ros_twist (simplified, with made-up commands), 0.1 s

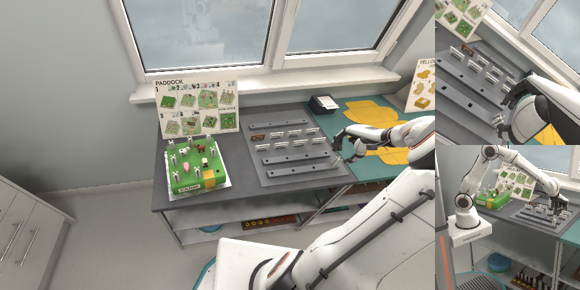R 580 -297 111, 0 0 -100, 96 29 0, 49, tips 21 31 177, 33 102 178, 9 101 178, -14 57 94, -30 56 84. Base. Camera 18 166 744, 64 9 -76, 14 -99 0

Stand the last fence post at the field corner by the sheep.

twist: {linear: {x: 0.005, y: -0.003, z: -0.087}, angular: {x: 0.00, y: 0.00, z: 0.00}}
gripper: {position: 0.043}
thumb: {thumb_x: 0.009, thumb_y: 0.049, thumb_z: 0.000}
index: {index_x: 0.002, index_y: -0.051, index_z: 0.002}
middle: {middle_x: 0.000, middle_y: -0.051, middle_z: 0.000}
ring: {ring_x: 0.000, ring_y: 0.000, ring_z: 0.000}
little: {little_x: 0.000, little_y: 0.000, little_z: 0.000}
cmd_vel: {linear: {x: 0.000, y: 0.000}, angular: {z: 0.00}}
